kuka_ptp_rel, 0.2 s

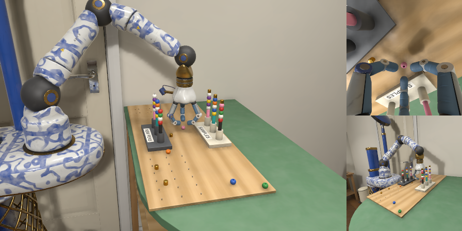R joints -43 42 -54 100 39 59 -45, 528 40 33, 0 0 -100, 94 35 0, 29, tips 0 -22 133, 20 11 132, -20 11 133. Torso joints 489. Base. Camera 275 -876 446, 21 90 -37, 97 -22 1

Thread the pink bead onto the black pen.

PTP_REL {A1 0.88, A2 1.19, A3 1.49, A4 0.67, A5 1.13, A6 -1.89, A7 -0.72}
GRIP(19.3)
SET_thumb({thumb_x 0.0, thumb_y 2.0, thumb_z 0.0})
SET_index({index_x -2.0, index_y -1.0, index_z 0.0})
SET_middle({middle_x 2.0, middle_y -1.0, middle_z 0.0})
